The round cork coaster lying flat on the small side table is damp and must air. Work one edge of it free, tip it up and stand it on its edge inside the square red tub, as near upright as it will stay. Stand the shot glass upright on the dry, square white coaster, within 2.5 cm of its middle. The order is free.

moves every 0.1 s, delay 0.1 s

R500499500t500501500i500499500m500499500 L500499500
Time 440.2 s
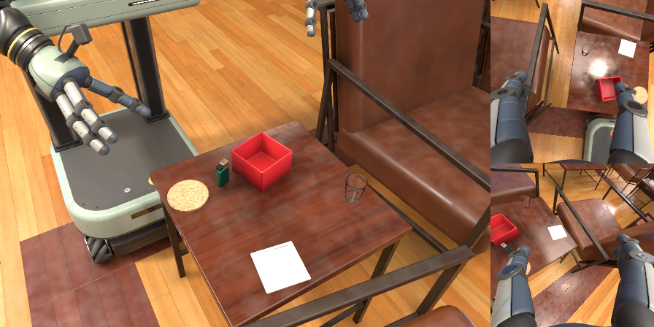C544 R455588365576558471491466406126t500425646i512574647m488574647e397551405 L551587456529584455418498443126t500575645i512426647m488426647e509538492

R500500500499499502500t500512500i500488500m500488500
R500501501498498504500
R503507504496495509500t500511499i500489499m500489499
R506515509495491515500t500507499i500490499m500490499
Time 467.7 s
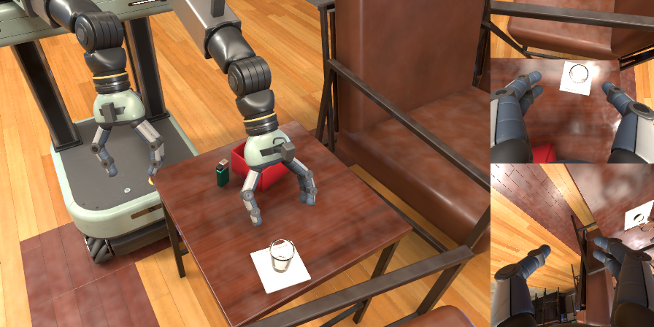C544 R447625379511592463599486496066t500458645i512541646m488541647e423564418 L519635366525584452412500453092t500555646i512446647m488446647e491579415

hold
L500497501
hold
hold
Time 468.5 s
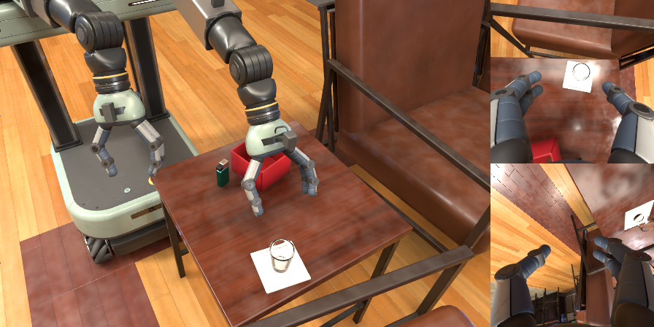C544 R448625379511592463599486496066t500458645i512541646m488541647e423564418 L519633368525584452412500453092t500555646i512446647m488446647e491575418

hold
hold
hold
hold
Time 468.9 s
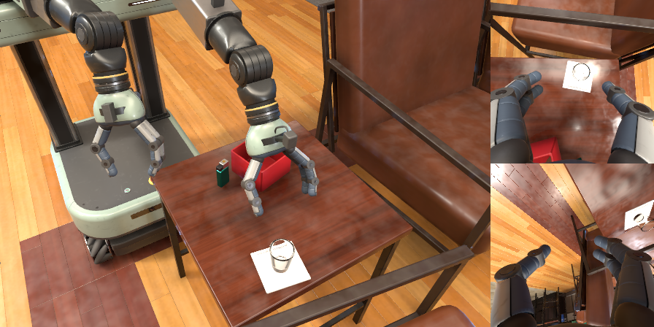C544 R448625379511592463599486496066t500458645i512541646m488541647e423564418 L519633368525584452412500453092t500555646i512446647m488446647e491575418

done
